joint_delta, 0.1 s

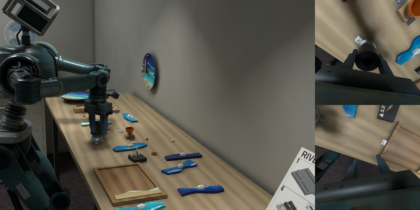R joints 98 77 -97 123 -89 89 -3, 362 -321 138, 1 0 -100, 77 -64 0, 50. L joints 76 5 -88 102 76 -94 143, 342 -62 71, 0 1 -100, 73 -68 0, 57. Torso joints 415. Base. Camera 443 -1934 667, 9 96 -25, 100 -9 2

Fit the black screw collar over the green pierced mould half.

L486502488497483513497495 B500500500
